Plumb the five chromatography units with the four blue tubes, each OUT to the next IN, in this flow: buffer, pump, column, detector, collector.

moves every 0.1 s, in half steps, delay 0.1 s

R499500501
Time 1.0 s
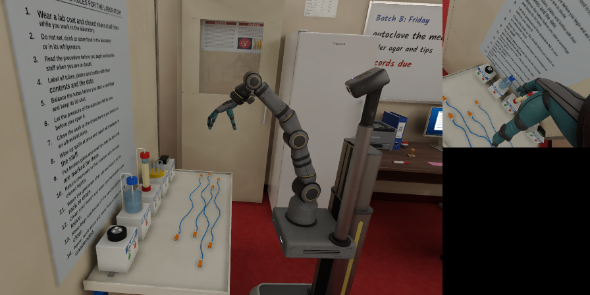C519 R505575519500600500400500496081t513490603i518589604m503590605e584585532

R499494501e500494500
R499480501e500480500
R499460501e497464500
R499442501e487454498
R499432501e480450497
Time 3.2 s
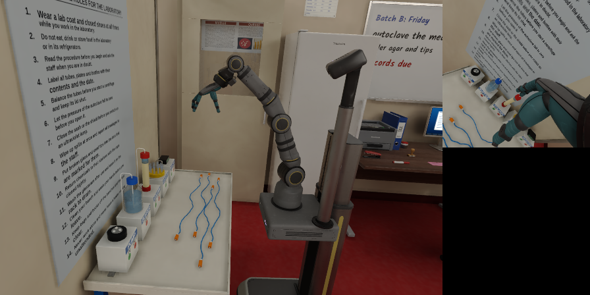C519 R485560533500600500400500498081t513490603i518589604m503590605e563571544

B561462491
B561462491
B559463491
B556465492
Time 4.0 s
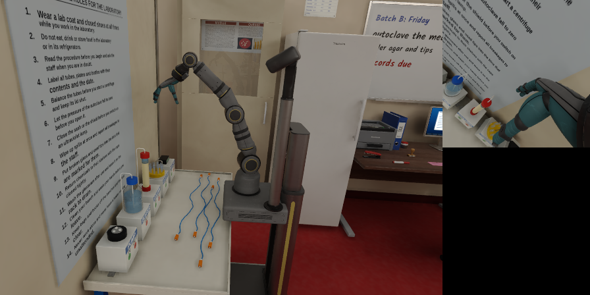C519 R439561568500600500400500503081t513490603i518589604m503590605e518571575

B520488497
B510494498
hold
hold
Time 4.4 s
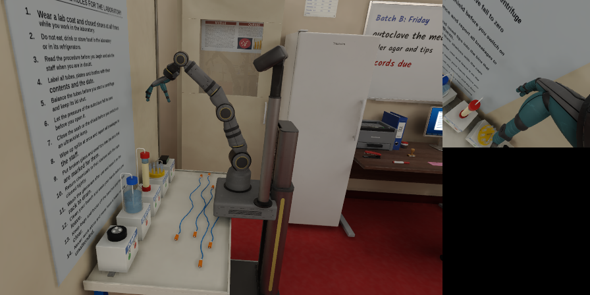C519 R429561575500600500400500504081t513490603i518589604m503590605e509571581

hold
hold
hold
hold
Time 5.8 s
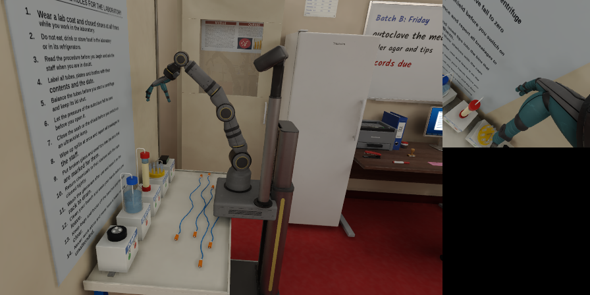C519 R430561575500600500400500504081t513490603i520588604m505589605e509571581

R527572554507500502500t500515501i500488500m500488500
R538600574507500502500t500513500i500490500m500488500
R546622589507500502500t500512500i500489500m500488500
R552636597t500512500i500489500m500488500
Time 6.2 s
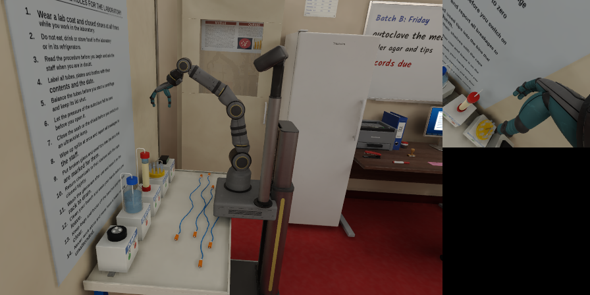C519 R433569581499600504400499504058t513504605i520573605m505576605e523568583

R554644603506500500500t500507500i500494500m500491500
R554646603506500500500t501516498i500494499m500493499
R556646604506500500500t500500499i500497500m500498500
R554646603506500500500t500501500i500498500m500499500
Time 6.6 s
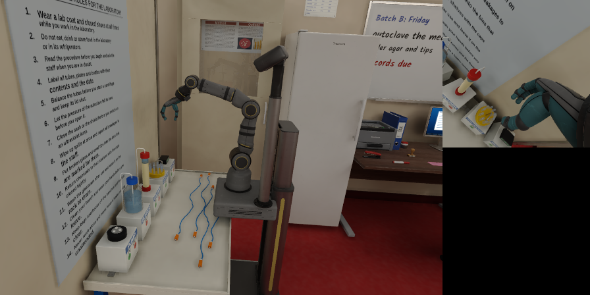C519 R441590596498600507400498504034t513516604i520563605m505563605e541568586

R554646603t501520494i499488497m500488496
R554646603506502500500t500500501i500499500m500498500
R554646603t501511498i500494499m500494499
R553644602506502500500t499489502i501506501m500505502
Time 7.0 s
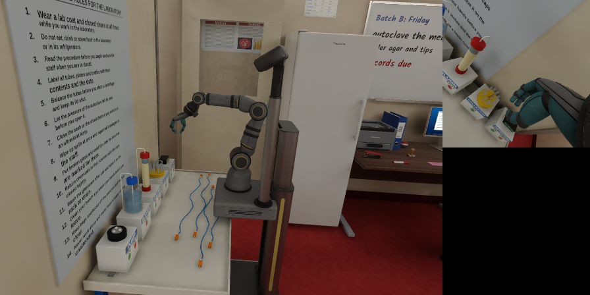C519 R449611612498600509400497504014t513529602i519555604m505556603e551571587

R553644602506500500500
R553644602506500500500
R553644602506500500500t500496501
R553646602506500500500e483504560
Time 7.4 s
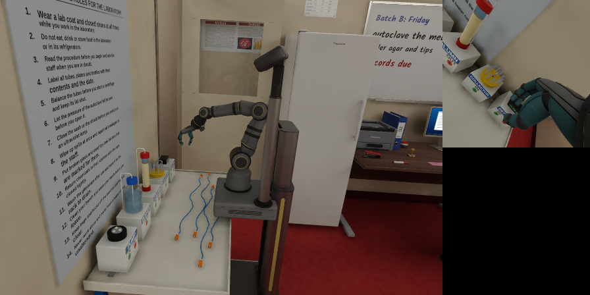C519 R457633628497599511400497504028t512519604i520560605m505560605e553572590

R553644602506502500500e484512579
R553646602506502500500
R553646602507502499500
R552650600508500500500
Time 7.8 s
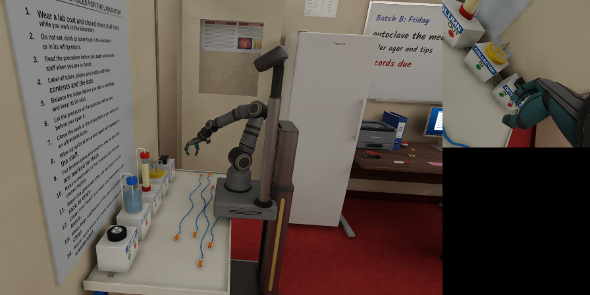C519 R465655643496599513400495505030t513518605i520561605m505561605e551573601

R550650596507500499500
R545644584507500499500
R540632570507500499500
R529606550507500499500
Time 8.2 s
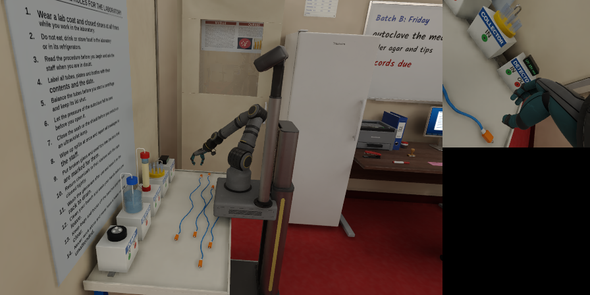C519 R473676658495598517400494504030t513518605i520561605m505561605e553583619

R519578532507502499500
R510546516
R504524507
hold
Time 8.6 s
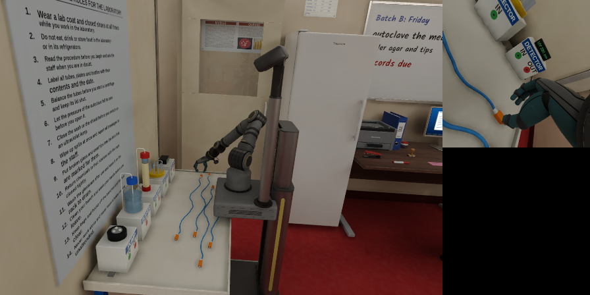C519 R476690665496598520400494505030t513518605i520561605m505561605e555592629

hold
hold
hold
R497516500500498500500
R497534500t500504500i500498500m500497500
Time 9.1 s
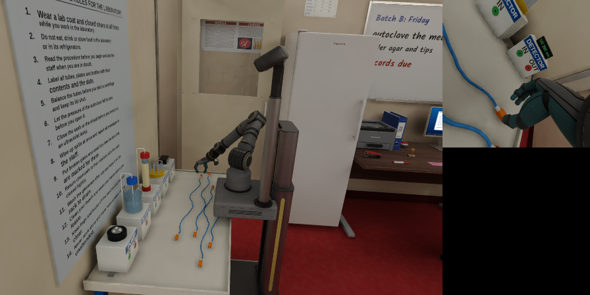C519 R477692665496598521400495505030t513518605i520561605m505561605e554593630

R497548500t500507500i500496500m500495500
R499550501
R500536500t500506500i500496500m500495500
R500522500t500505500i500496500m500495500
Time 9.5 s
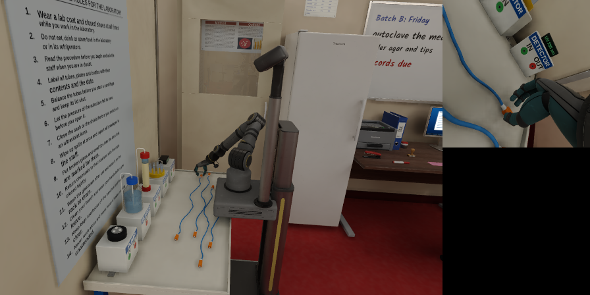C519 R476697665495598521400494504021t513523605i520557605m505557605e554597633

Rt500505500i500496500m500495500
Rt500505500i500496500m500495500
Rt500506499i500496500m500495500
Rt501501500i500496501m500500499
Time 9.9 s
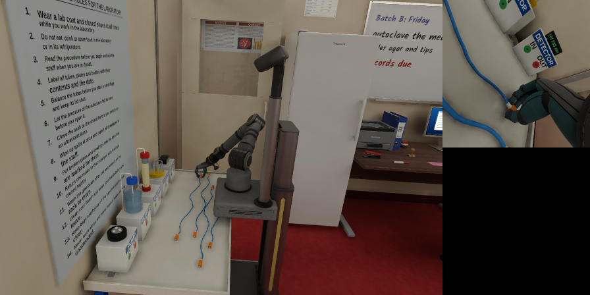C519 R477699665496598521400495504013t512527605i520553605m505552605e554598634

Ri500496500m500500499
Ri500495500
R497504500500498500500i500494499
R499496499500492497500t501503499i499496500
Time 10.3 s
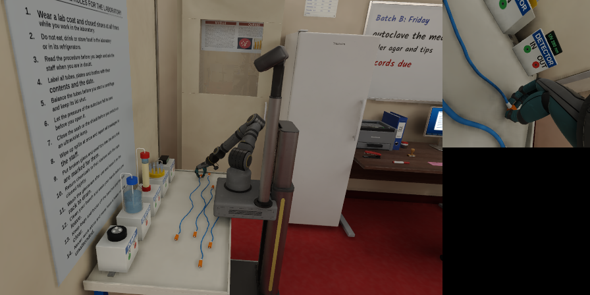C519 R477699665496598521400495504011t512527605i521549606m505552605e554598634

R499488499500482494500t501511497i499496499m500497499
R493472496500468489500t502519493i498494497m500493497
R485460493499452484500t502520493i498492496m499492497
R473452484502434479500t502515495i498493497m499494497
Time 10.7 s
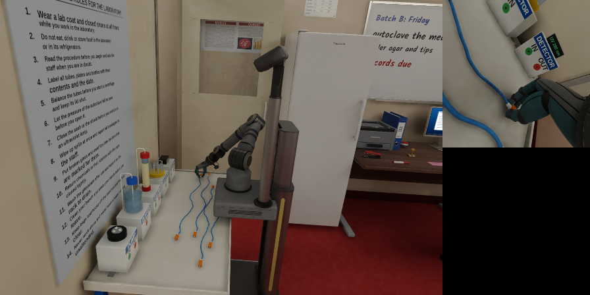C519 R476698665496598521400497497008t512529605i521548606m506551605e554598634

R462452475502422476500
R451460466505412473500e438488513
R440468458509408472500m500494498e425492517
R433476453513406473500e413498519
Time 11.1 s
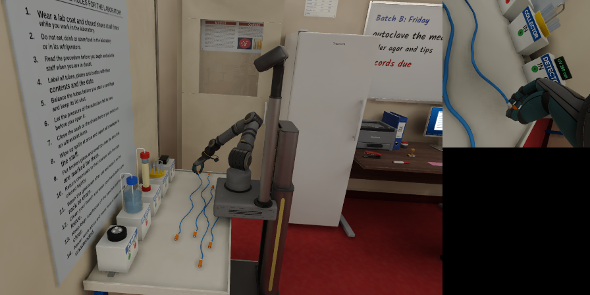C519 R472691662500598521408508461008t512530604i520548606m505551605e549595634

R429482449515408475500
R427488450517408478500
R427494450520408481500
R429498455523408483500
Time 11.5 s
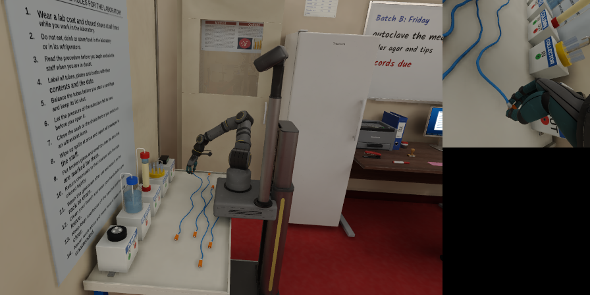C519 R462688655501596528439523424008t512530604i520548606m505551605e536595637

R433502459526408486500
R441504468526416489500
R452506476523426492500e438510496
R466506485517442495500
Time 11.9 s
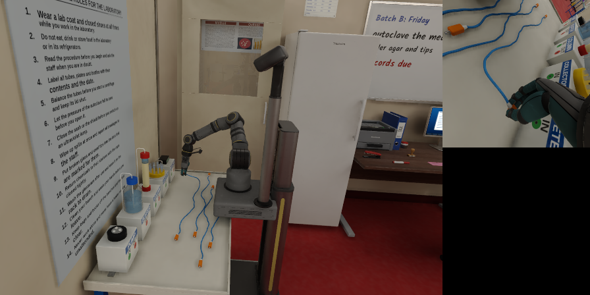C519 R451688649492592539482537409008t512530604i520548606m505551605e523598638

R476506492513458496500
R486504497507474499500
hold
hold
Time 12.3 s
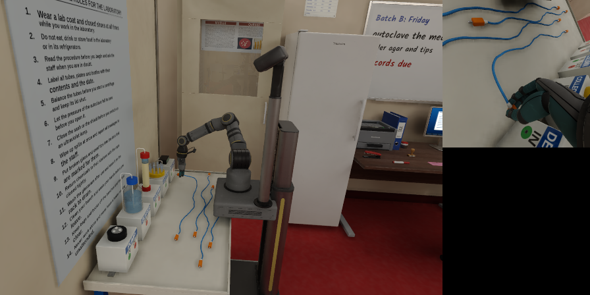C519 R447689647483589543507544411008t512530604i520548606m505551605e517599638

hold
hold
R486498500501506504500
R475498499501512507500
R469498499501514507500
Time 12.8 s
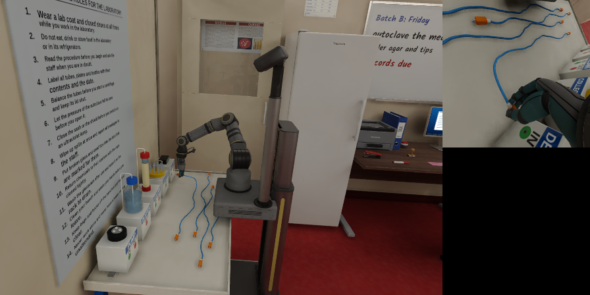C519 R446689647482589543509545411008t512530604i520548606m505551605e517599638

R470500501
R474498502
R476498504
R476496504
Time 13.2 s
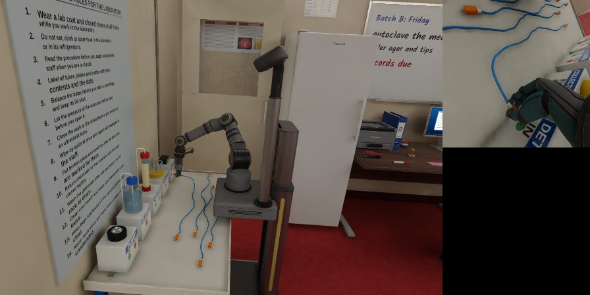C519 R442689647482588544502545411008t512530604i520548606m505551605e515600638

R473496507
R469496508t502516494i498492497m500493497
R464496509t501517493i498490496
R466496508t500517493i497488495m499490495
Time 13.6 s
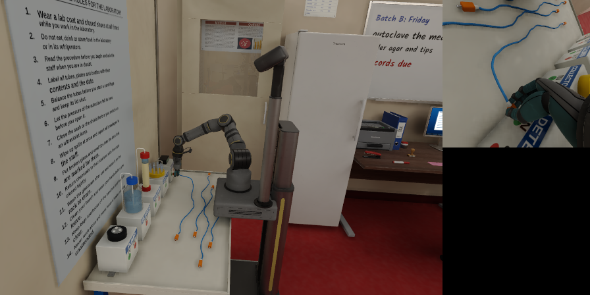C519 R439688648483588544502545411008t514531604i521550606m505552605e513602638

Rt501518492
Rt500517493i496486495m499488495
hold
hold
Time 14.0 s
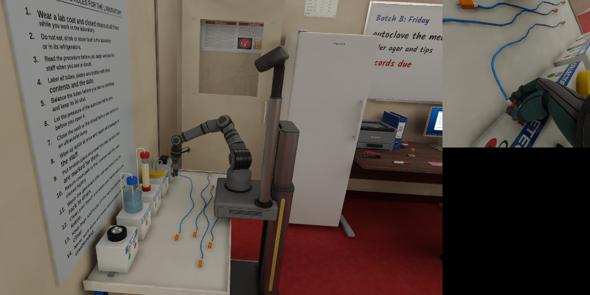C519 R437688648484588544503545411007t515533603i522552606m505554606e511603638

hold
R496500498t500508497i498493498m499494498
R506502494t499500500i499500500m500499500
R509502492t500499500i500501500m500501500
Rt500499500i500502500m500502500
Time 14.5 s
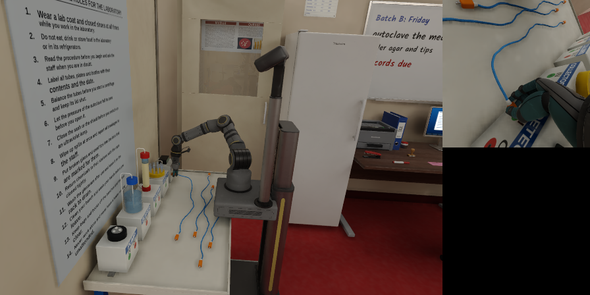C519 R437688648483588544503545411008t515532604i522552606m505554606e511603638

Rt500499500i500503500m500503500
R503502497t500499499i500503500m500503500
Rt500492499i499508499m500507499
Rt499489499
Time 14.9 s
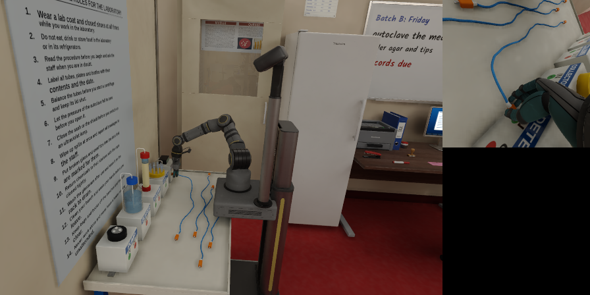C519 R438689647482588544502545411015t514528604i522555606m506557606e512602638

Rt498489500i498504499m500503499
Rt499495501m500499500
R500498500
R502488496497506500500
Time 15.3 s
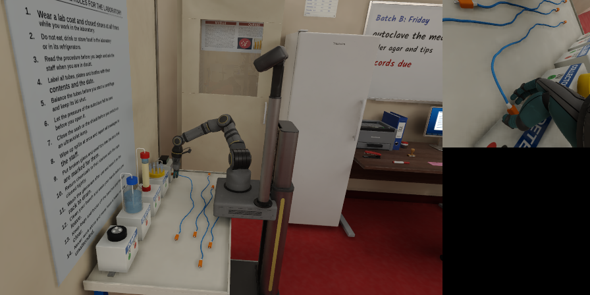C519 R438689647482588544502545411031t513517604i520561605m506562605e512602638

R506476492494514500500
R523462492490530501500
R545454495486546503500e551456487
R578456511480560505500e582448485
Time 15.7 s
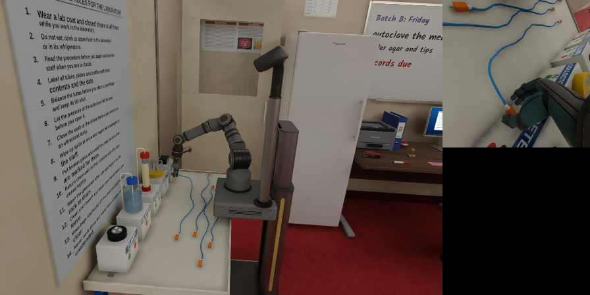C519 R439686646484589543497544410030t513518605i520561605m506560605e514600638

R605466529477572508500t499500500
R626480548476578509500
R635494562476580512500
R634504571477582514500
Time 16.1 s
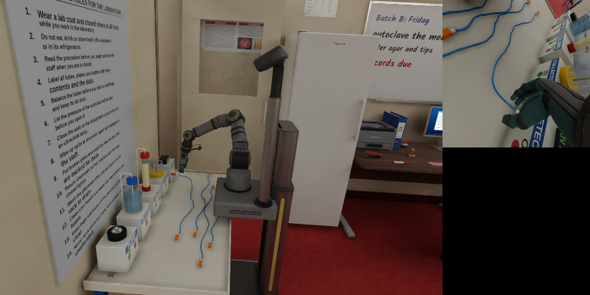C519 R453681649495593537465533412030t513518605i520561605m506560605e528593635

R631514576478584518500
R621520577481586521500
R613526574484588524500
R598530570487590527500e588514471
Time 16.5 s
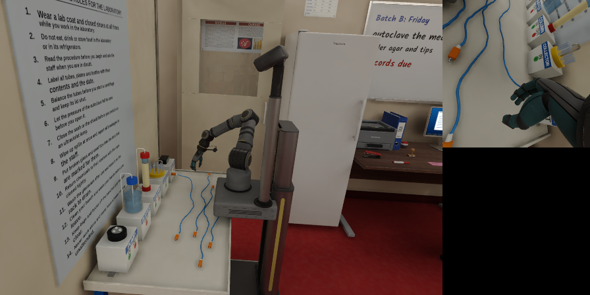C519 R473682660501596527429519433030t512518605i520561605m506560605e547592632

R582534560490588527500e578516472
R563536545494584525500
R545534532497574523500
R526530519498558518500
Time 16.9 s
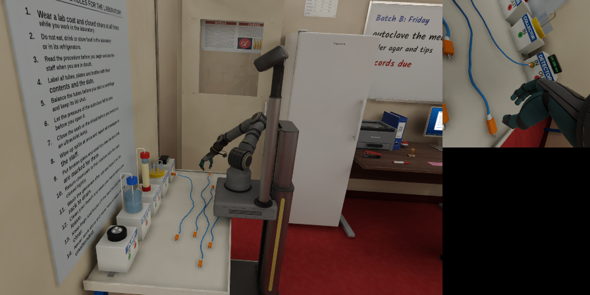C519 R487687670498598521404504471030t512518605i520561605m506560605e560594628

R513522510500542514500
R504514504500526508500
hold
hold
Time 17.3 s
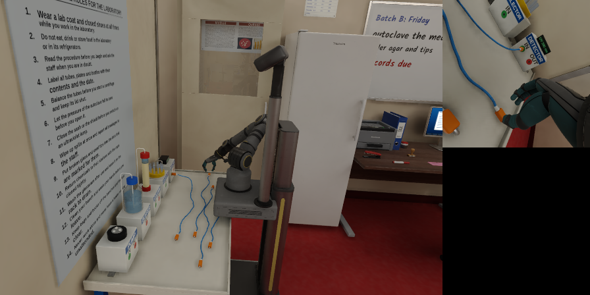C519 R490691672495598521400496498030t512518605i520561605m506560605e565596627

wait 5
R497500500
hold
hold
hold
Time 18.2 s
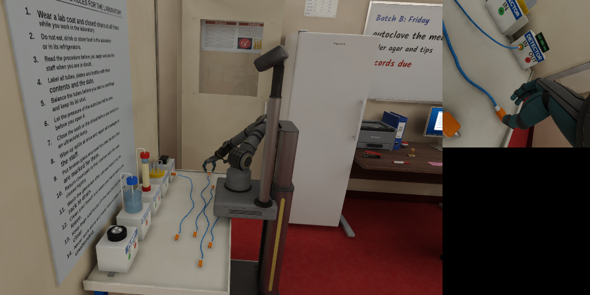C519 R490691672495598521400495500030t512518605i520561605m506560605e565597627

R497516500
R497534497t500504500i500498500m500497500
R497548497t500506500i500495500m500495500
R499550499t500506500m500495500
R499538499t500505500i500495500m500495500
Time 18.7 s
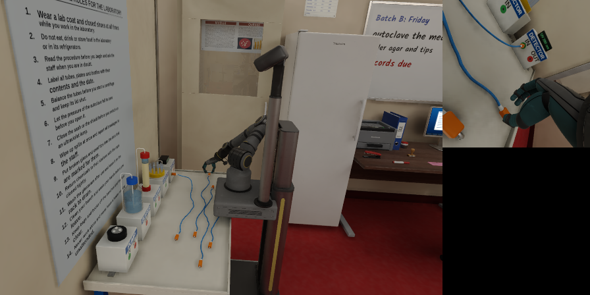C519 R490695672495598521400495500025t512521605i520559605m506558605e565599628

Rt500505500i500495500m500495500
Rt500505500i500495500m500495500
R497502500t500505500i500495500m500495500
Rt500506500i500495500m500495500
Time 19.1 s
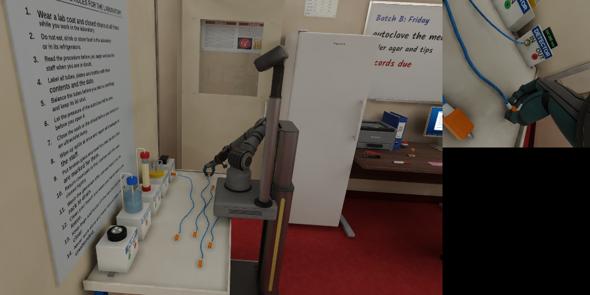C519 R490699672495598521400495500014t512526605i520553605m506552605e565602631

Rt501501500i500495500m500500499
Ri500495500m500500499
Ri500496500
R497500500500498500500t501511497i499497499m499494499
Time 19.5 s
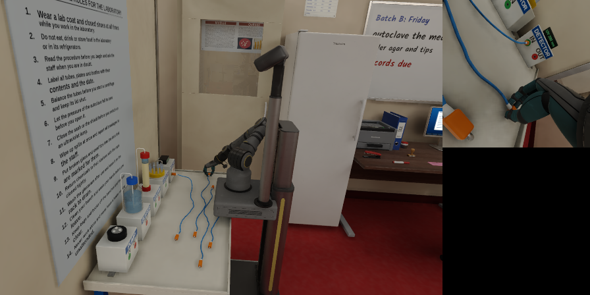C519 R490699672495598521400495500010t512527605i520548606m506551605e565602631

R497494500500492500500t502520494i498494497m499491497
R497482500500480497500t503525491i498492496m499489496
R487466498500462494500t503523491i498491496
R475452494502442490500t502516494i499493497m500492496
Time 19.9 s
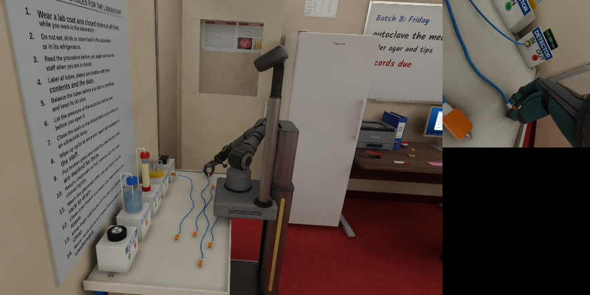C519 R489699672494598521400495497007t513529605i520548606m505550606e565602631

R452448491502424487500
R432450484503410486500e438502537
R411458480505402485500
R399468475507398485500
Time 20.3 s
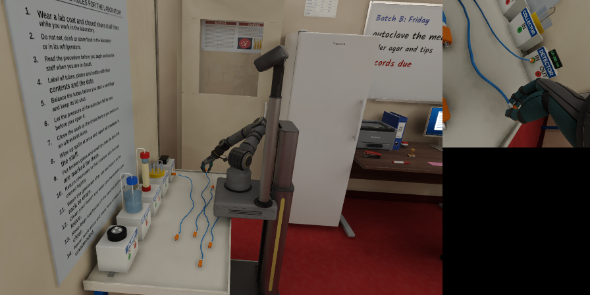C519 R484692671493598519407501464007t513529605i520548605m506550606e561601633

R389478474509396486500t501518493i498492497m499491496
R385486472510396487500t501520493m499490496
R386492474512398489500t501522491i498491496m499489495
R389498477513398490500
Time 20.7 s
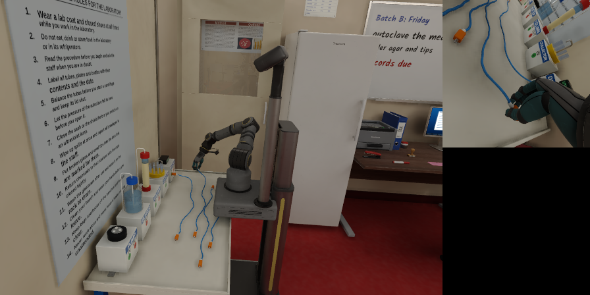C519 R468688667490598519439509421007t514530605i520548605m505550605e545605641

R403502480514406492500
R418506484514414495500
R441508490513432496500
R459508495509450497500t501516495i498493498m500492497
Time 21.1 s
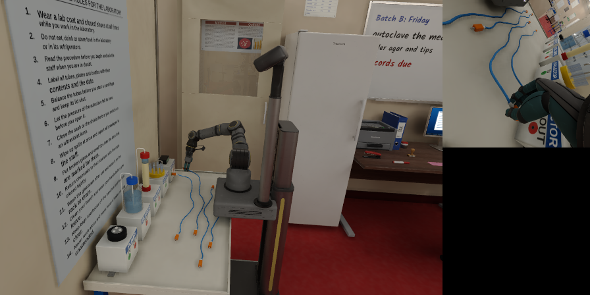C519 R453688664484597519486517402006t514530605i520548605m505550606e526613646

R476506498506470500500
R489504500503484500500
hold
hold
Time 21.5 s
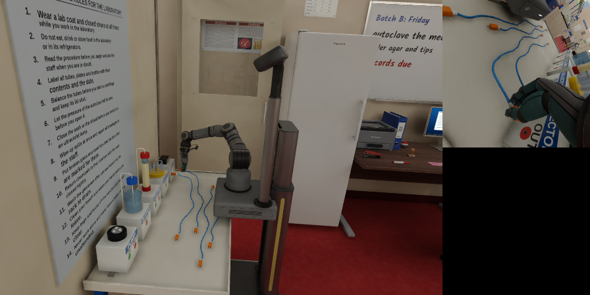C519 R448689663481596519508521402007t514530605i520548605m506550606e518616646

hold
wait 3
R501498499
hold
hold
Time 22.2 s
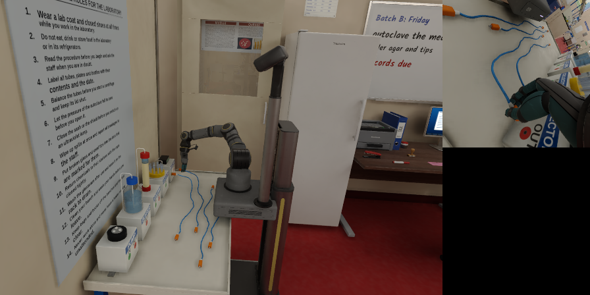C519 R448689663481596519509521403007t514530605i520548605m506551606e518616645

hold
hold
R491502503500500497500
R484506504500498494500
R479508504500498492500
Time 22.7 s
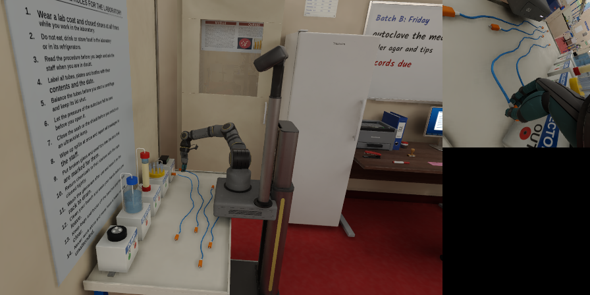C519 R447689664481596519509521403007t514530605i520548605m506551606e518616645

R474508502500498492500
R474504502
R476502501
R476500501
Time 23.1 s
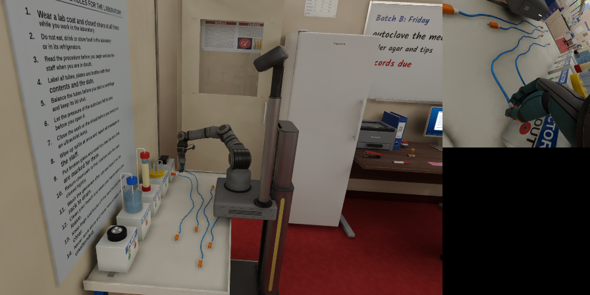C519 R444690664485597519510520403007t514530605i520548605m506551606e512618645

R476500501
R473498504
R470496506
R466494508t500517494i499492497m499490496
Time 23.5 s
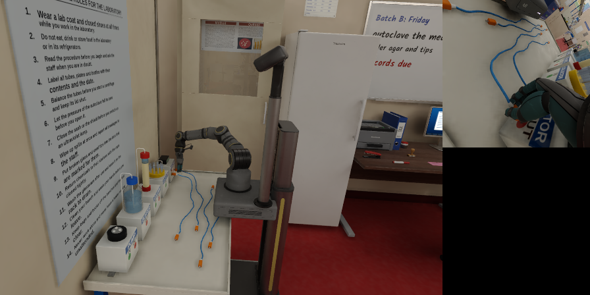C519 R441690664485597519510520403007t515530605i520548606m506551606e508620644

R462496506t500519492i499490496m499489495
R466496505t499520492i498489496m499487495
Rt499520491i497488495m499486493
Rm498485493
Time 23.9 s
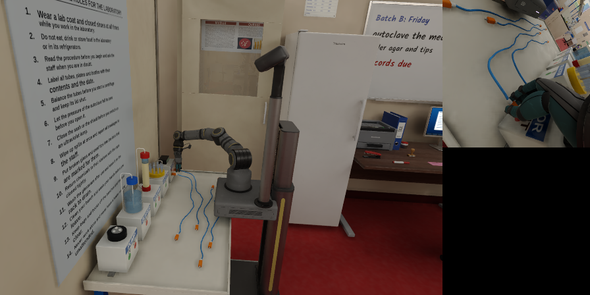C519 R438690666486597519511520403006t518534604i523551606m507554607e504623642

Ri495486495
R484498501500502503500
hold
R484498501
R486498500t498512495i497488497m500488495
R499500496t499504499i499496499m500496499
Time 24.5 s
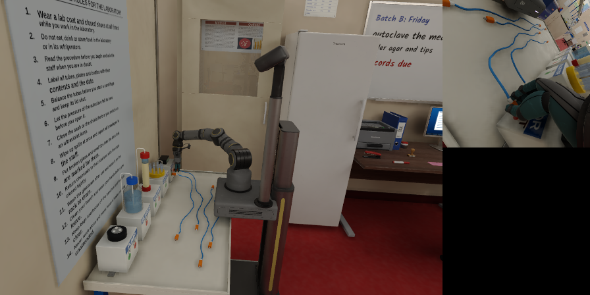C519 R438689665486597518511520403006t518535604i522553607m505554607e502624642

R510500490t500499500i500501500m500501500e527474508
R513502490m499501500e527476508
Rt500499500i499502500m499502500
Rt500499500i500503500m500503500
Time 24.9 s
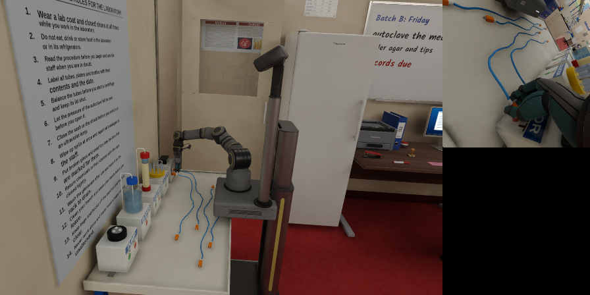C519 R438689665485597519510520403010t518532604i523554607m505555608e505621643

Rt499495499i499505499m500505499
Rt497488499i499508499m500507498
Rt495486499i498506499m500504498
R500498500t496491500i498503499m500501499
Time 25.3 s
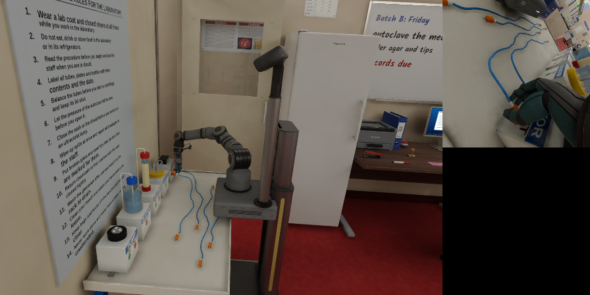C519 R439690664485597519510520403024t516524604i522560606m505561606e506620643

R501496499500498500500i499500500
R500486494500492500500t499500501
R503474486499484501500i500499500
R511458462497472500500
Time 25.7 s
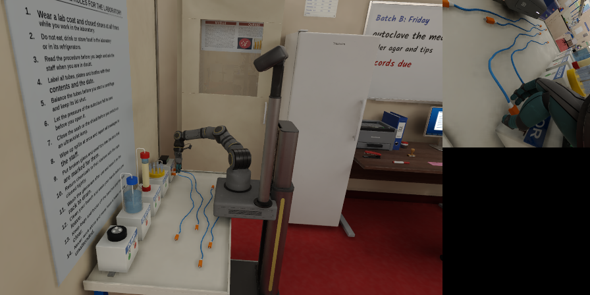C519 R439689664485597518512520403031t513517604i520561606m505561606e506620643

R523448434496460501500
R535444397494452500500
R545448368494448500500
R553458347493448498500
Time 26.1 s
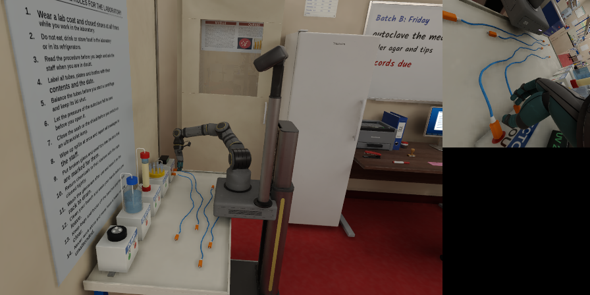C519 R442681654481597513530519407030t513518605i520560605m505561606e510614643

R557470334493450498500e546434484
R559480330492452497500
R560488329493456496500
R559494327493458496500
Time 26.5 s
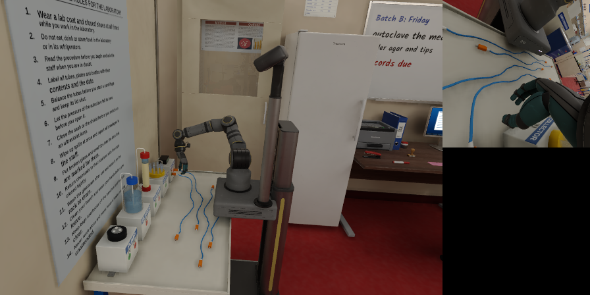C519 R449677633479598506551516416030t513518605i520560605m505561606e517604641

R559498327493458496500
R557504326493460496500
R556508327492460494500
R556512327492460494500e452490479
